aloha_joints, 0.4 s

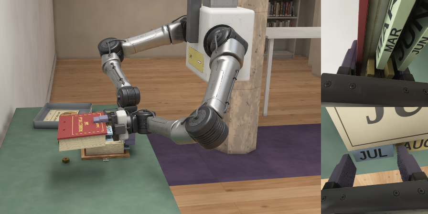R joints 76 9 -113 105 69 -71 104, 364 34 863, 0 -1 -100, -3 -100 1, 74. L joints 39 53 -80 122 -42 -69 9, 502 219 980, 100 -2 -7, -7 0 -100, 47. Torso joints 402. Base. Camera 607 1696 1519, -21 -93 -30, -98 21 2
[0.682, 0.922, -1.396, 2.134, -0.732, -1.203, 0.159, 0.50, 1.324, 0.163, -1.971, 1.831, 1.202, -1.232, 1.816, 0.79, 0.402, 0.000, 0.000, 0.000]

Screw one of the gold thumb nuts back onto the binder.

[0.680, 0.920, -1.394, 2.129, -0.756, -1.204, 0.166, 0.08, 1.374, 0.180, -1.930, 1.882, 1.253, -1.271, 1.801, 0.79, 0.402, 0.000, 0.000, 0.000]
